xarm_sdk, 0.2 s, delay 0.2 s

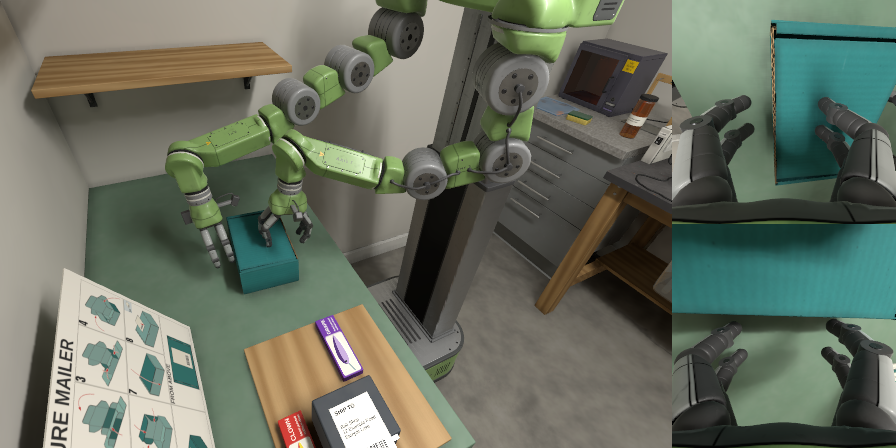R 658 -53 875, -10 22 -97, -1 97 23, 94, tips 18 -55 147, 18 55 147, -18 55 147, -18 -55 147. L 492 -5 905, 13 -1 -99, 99 -9 13, 74, tips 19 45 147, 18 -45 147, -18 -45 147, -18 48 146. Base. Camera 715 693 1550, -37 -68 -64, -89 44 4
right.set_servo_cartesian([657.6, -53.4, 875.1, 166.8, -5.7, -178.1])
right.set_gripper_position(633)
right.move_thumb(18.4, -54.9, 146.7)
right.move_index(18.4, 55.1, 147.0)
right.move_middle(-18.4, 54.7, 147.0)
right.move_ring(-18.4, -54.8, 146.6)
left.set_servo_cartesian([491.8, -5.1, 904.8, 172.6, -0.1, 84.6])
left.set_gripper_position(500)
left.move_thumb(18.5, 45.5, 146.6)
left.move_index(18.4, -44.7, 146.6)
left.move_middle(-18.4, -44.8, 146.6)
left.move_ring(-18.4, 47.6, 145.9)
base.move(0.0, 0.0, 0.0)

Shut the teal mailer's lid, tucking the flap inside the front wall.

right.set_servo_cartesian([659.2, -57.1, 879.3, 167.1, -5.4, -178.4])
right.set_gripper_position(584)
right.move_thumb(18.4, -49.4, 146.7)
right.move_index(18.4, 50.6, 147.0)
right.move_middle(-18.4, 50.2, 147.0)
right.move_ring(-18.4, -49.3, 146.6)
left.set_servo_cartesian([489.7, 0.2, 931.4, 173.9, 0.7, 86.1])
left.set_gripper_position(382)
left.move_thumb(18.5, 35.2, 146.6)
left.move_index(18.4, -34.7, 146.6)
left.move_middle(-18.4, -34.8, 146.6)
left.move_ring(-18.4, 37.0, 146.5)
base.move(0.1, 0.0, 0.0)
